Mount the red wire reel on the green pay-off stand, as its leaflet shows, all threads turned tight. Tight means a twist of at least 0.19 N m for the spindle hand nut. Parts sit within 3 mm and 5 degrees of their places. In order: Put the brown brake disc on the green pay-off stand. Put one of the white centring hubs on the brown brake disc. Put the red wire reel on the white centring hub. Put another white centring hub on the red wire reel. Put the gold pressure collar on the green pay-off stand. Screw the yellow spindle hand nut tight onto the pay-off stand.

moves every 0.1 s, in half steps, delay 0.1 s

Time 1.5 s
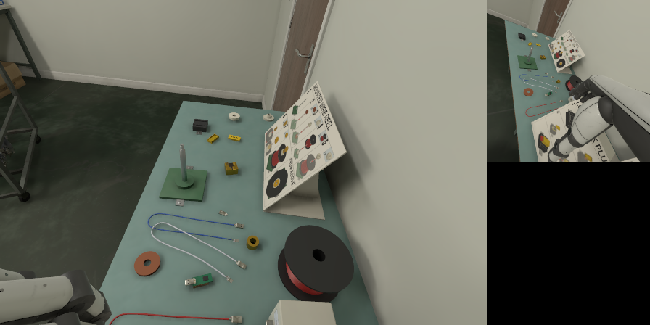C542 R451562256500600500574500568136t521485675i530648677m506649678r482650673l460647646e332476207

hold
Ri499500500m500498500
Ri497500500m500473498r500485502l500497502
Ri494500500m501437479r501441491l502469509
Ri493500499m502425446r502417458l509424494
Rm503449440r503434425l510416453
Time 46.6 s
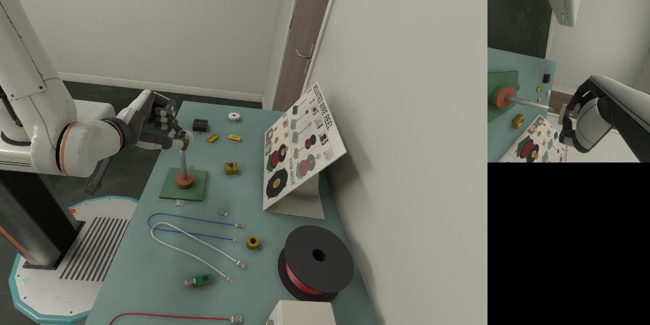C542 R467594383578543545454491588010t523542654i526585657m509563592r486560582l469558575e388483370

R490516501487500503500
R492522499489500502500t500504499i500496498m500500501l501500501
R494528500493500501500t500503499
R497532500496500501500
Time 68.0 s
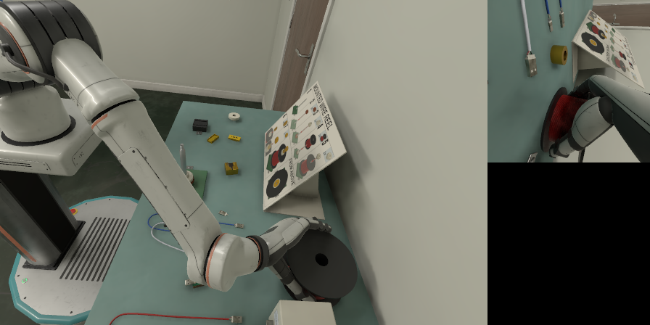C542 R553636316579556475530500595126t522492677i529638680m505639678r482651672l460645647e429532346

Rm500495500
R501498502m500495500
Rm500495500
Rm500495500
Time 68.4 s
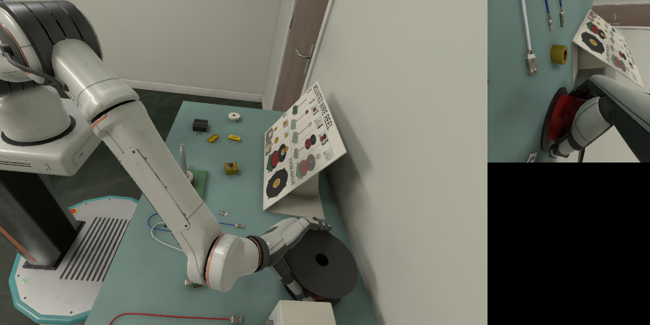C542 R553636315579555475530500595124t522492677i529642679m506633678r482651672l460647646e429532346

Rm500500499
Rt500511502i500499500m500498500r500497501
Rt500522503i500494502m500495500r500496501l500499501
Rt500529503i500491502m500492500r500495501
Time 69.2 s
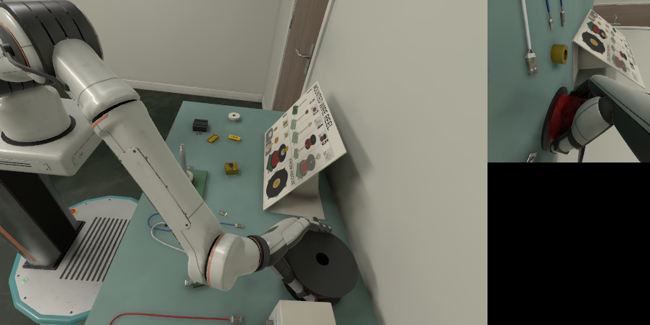C542 R554636316579555474530501595113t523498678i529634681m505631678r482651672l461642648e429532347

Rr501492502l499498501
Rt499519502m501492500r501494502
Rt500506501i500499500m500498500r500498501l500501499
Rt500500501i500501500m500501500r500501500l500504498
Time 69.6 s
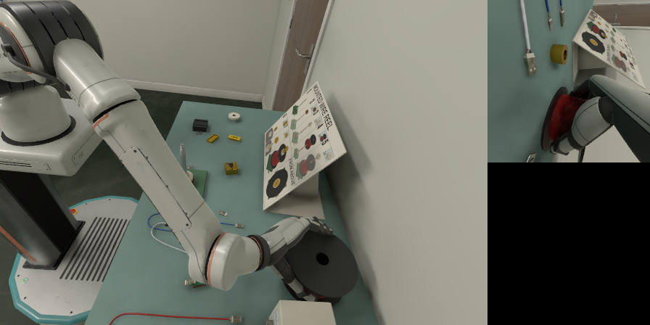C542 R554636316579555475530500595114t523497678i529634681m506631678r482650672l461637651e430532347

Rt500500501i500502499m500502500r500502500
Rt500500501m500503500l499506497
Rt499500500m500503500l500505497
Rt499497499i500504499m500507500l500508496
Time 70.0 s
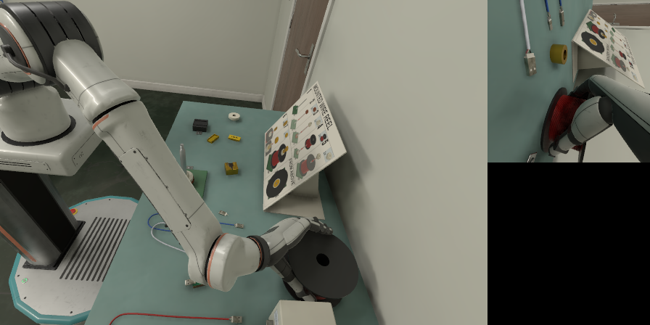C542 R554636316579555475530500595121t523492678i529635681m505633678r482652672l461639650e429533346

Rt498494498i500510497m500514500r500499500l499509495
Rt498491498i500515496m500513500r500499501l498507496
Rt497492497r500499501
Rt498494498
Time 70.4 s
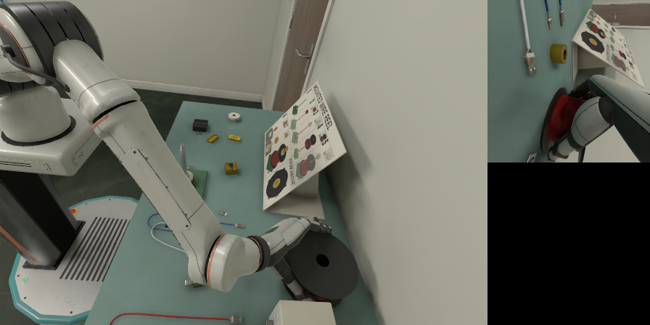C542 R554636316579555475531500595136t522485675i529643679m505648678r482651672l461644648e429533346

Rt498496499r500499500l499504498
R498498501t498499500
hold
Rt499503501r500499500
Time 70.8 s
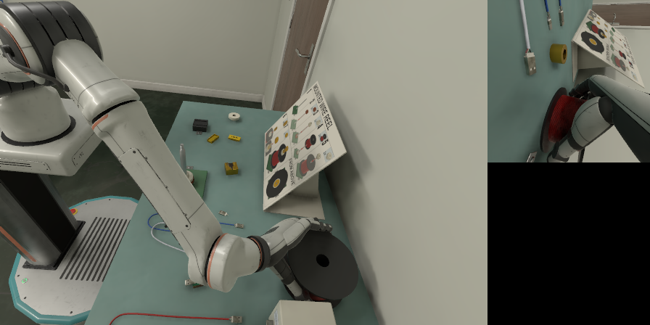C542 R554636315579556475530500595136t521479673i529648677m505649678r482651672l460647646e429533346

Rt499504501
R497498503t499505501
R491494505
R483490507t500502501
R471484510
R458482513t501500501
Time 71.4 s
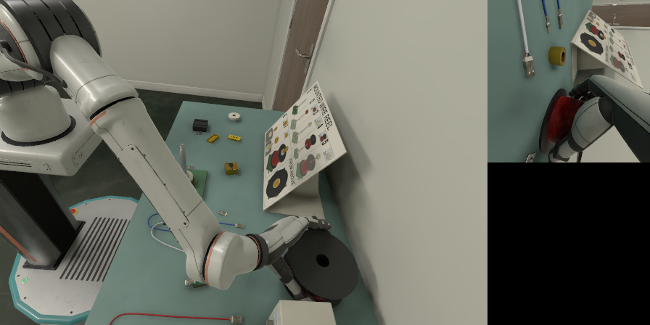C542 R552635316579556475530500595136t520484675i529648677m505649678r482650672l460647646e429530347

R446472518
R435466523
R432458523
R438456520
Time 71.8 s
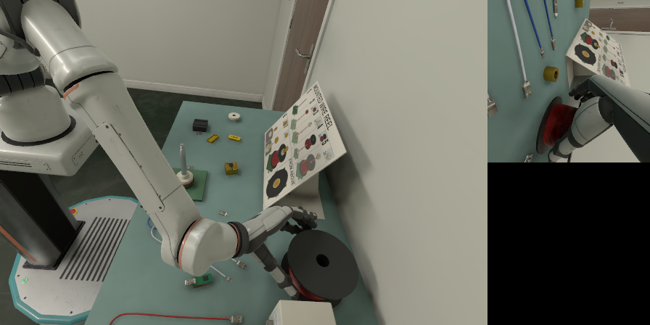C542 R541630320579555474531500595136t521485675i529648677m505649678r482650672l460647646e423519349

R455462516
R470472511
R484486506
hold
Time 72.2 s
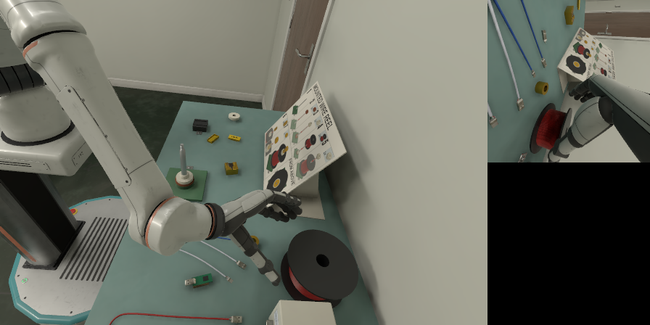C542 R531622323579555474531500595136t521485675i529648677m505649678r482650672l460647646e416509352

hold
hold
hold
R506508495
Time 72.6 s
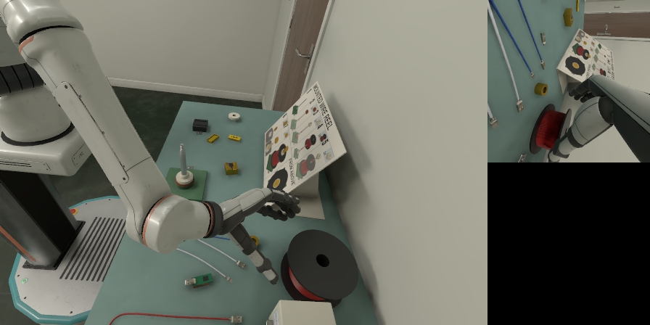C542 R530622323579556475530500595136t521485675i529648677m505649678r482650672l460647646e416508352

R516520491
R535532485
R549534480
R557534479
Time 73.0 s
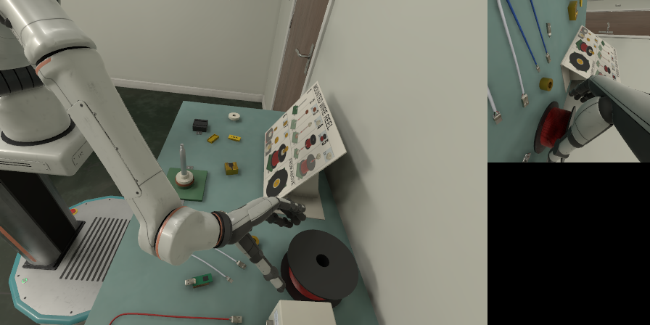C542 R536627320579556475530500595136t521485675i529648677m505649678r482650672l460647646e419513350

R558530481
R556526482
R551522485
R538516488
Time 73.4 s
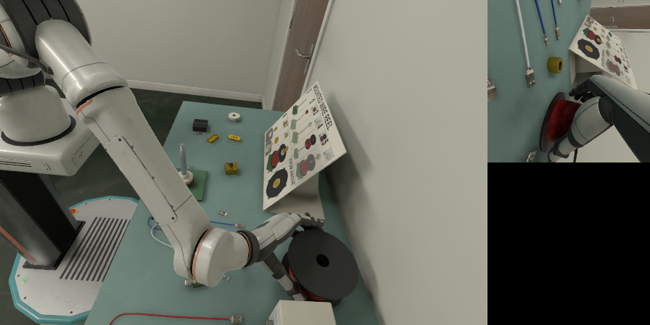C542 R549634316579557475530500595136t521485675i529648677m505649678r482651672l460647646e427527347

R525508492r500498501
R510502496
R502498499r500497501
Rr500496501
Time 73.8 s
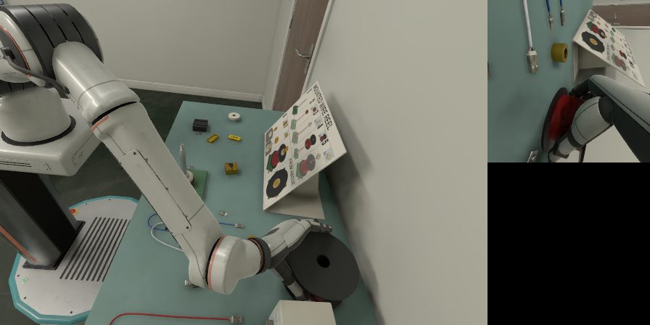C542 R554637315579556475530500595136t521484675i529648677m505649678r482652672l460647646e429533346

hold
Rt500502501i500497501m500497500r500498501l500498501
R500498500t500504501i500495501m500495500l500496502
Rt500505501i500495501m500495500r500499500
R502496499t500507501m500495500
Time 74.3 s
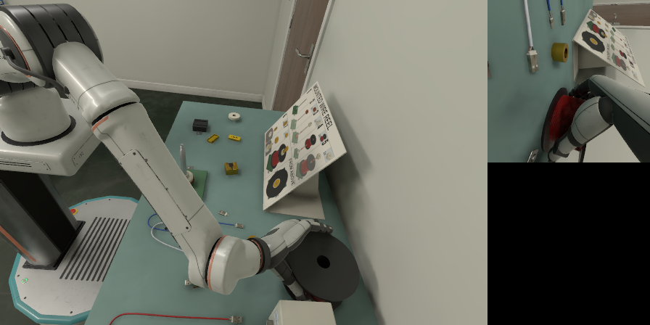C542 R554637314579556475530500595136t522486676i529644678m505646678r482651672l460645647e430533346

R503496500t499506501m500495500
Rt499501501i501510498m500495500
Rm500495500l500504498
Rm500495500
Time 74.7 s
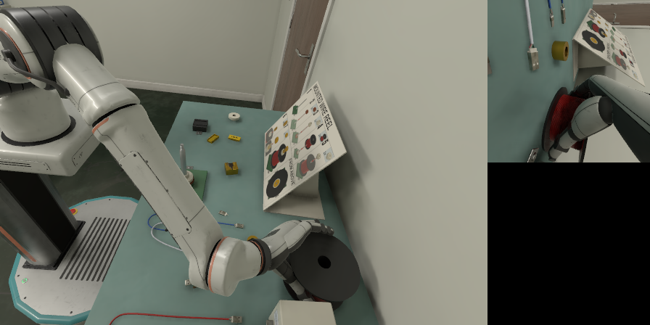C542 R554637314579556475530500595130t522488676i529640679m505639678r482652672l460643648e430534346

Rt499499500m500495500
Rm500495500
Rm500495500
Rm500495500
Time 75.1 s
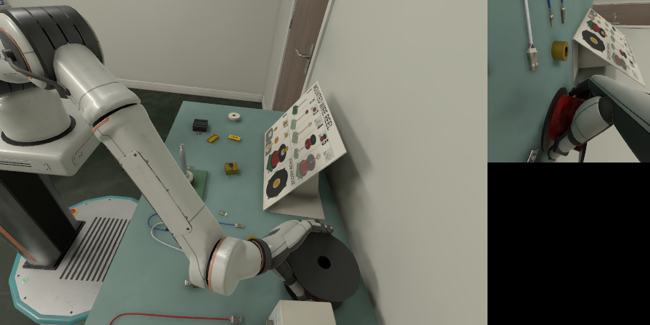C542 R554637314579555475530500595130t523488676i530647677m506633678r482650672l460647646e430534346

R500496500m500495500
Rm500495500
R498496501500500503500t499506502i500494502m500499500r500498501
Rt499517504i500489503m500497500r500497501l500499500
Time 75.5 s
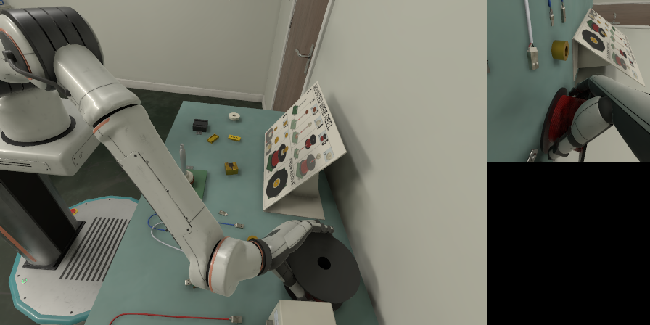C542 R555637314579555475530499595128t523488676i530647677m506628678r482650672l460647646e430534346

R500498503t499527504i499484503m500494499r500496501l500499501
R500498503t499527503i499487502m500491499
Rt499523503m501489499r501493502
Rm501488499r501492502
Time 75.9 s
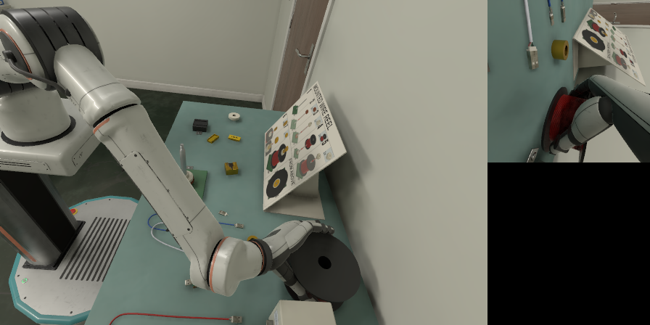C542 R555637314579556475531500595113t523496678i529632680m505630678r482650672l460646646e430534346

hold
Rt498517502i500497500m500491499r500494502
Rt499506501i500499500m500497500r500498501
Rt500499500i500501500m500501500r500501500
Rt500499500i500502500m500502500
Rt500499500i500502501m500502500
Ri500502501m500502500
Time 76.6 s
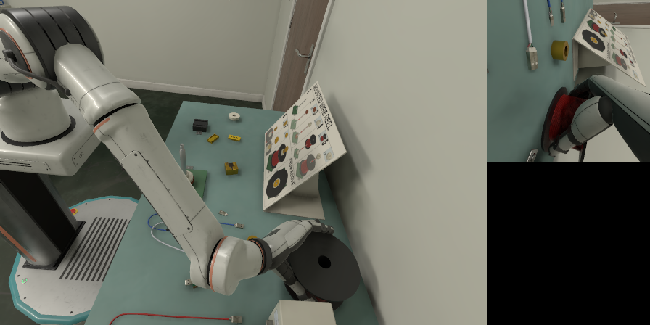C542 R555637314579556475531500595118t524493678i529633680m505632678r482652672l460646646e430534346

Rt499498499i500506499m500507500
Rt498495498i500509498m500514500r500498501l500501500
Rt497492498i500510497m501514500r500497501
Rt497492498i500508498
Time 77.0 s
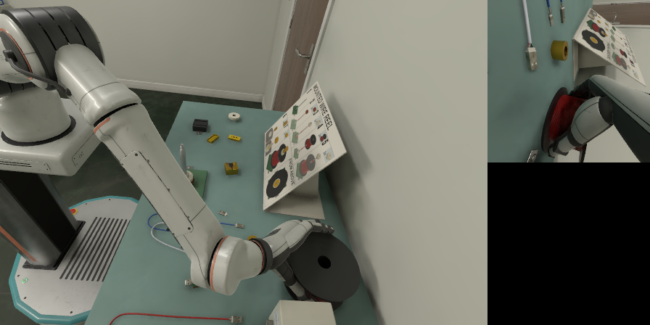C542 R555637314579556475531500595128t524490677i529640680m505640678r482652672l460647646e430534346

Rt497495498r501497501
Rt498498499i500502499m500501500l500502499
hold
Rt498500500
